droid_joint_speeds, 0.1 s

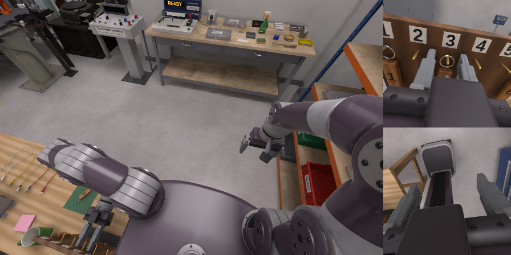R joints -8 -3 12 129 0 43 8, 314 -150 1271, 0 0 -100, 0 -100 0, 94. L joints 83 74 27 105 94 -83 25, -135 404 1063, -100 0 -8, 1 100 -1, 38. Torso joints 937. Base. Camera 9 21 1802, 55 15 -82, 26 -97 0

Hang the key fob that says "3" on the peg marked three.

[0.01, 0.00, 0.00, 0.00, 0.00, 0.00, -0.01, 0.00, -0.43, 0.01, -0.03, -0.05, 0.40, 0.18, -0.09, 0.54, 0.000, 0.000, 0.000, 0.00]
